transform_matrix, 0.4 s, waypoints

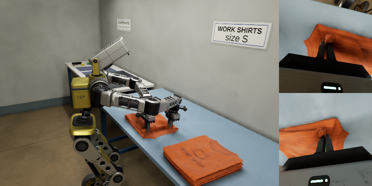R 516 -147 34, -6 20 -98, 24 -95 -21, 5. L 343 -183 33, 0 0 -100, -25 97 0, 8. Base. Camera 10 -1324 724, 22 91 -34, 97 -23 2
right matrix: 0.969 0.237 -0.061 0.516 0.245 -0.949 0.201 -0.147 -0.010 -0.210 -0.978 0.034; gripper: 0.005
left matrix: -0.967 -0.254 -0.004 0.343 -0.254 0.967 -0.005 -0.183 0.005 -0.004 -1.000 0.033; gripper: 0.008
base: 0.000 0.000 0.000

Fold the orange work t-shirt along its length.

right matrix: 0.967 0.247 -0.056 0.516 0.253 -0.952 0.174 -0.149 -0.011 -0.183 -0.983 0.032; gripper: 0.030
left matrix: -0.969 -0.245 0.004 0.343 -0.245 0.969 -0.014 -0.186 0.000 -0.014 -1.000 0.032; gripper: 0.030
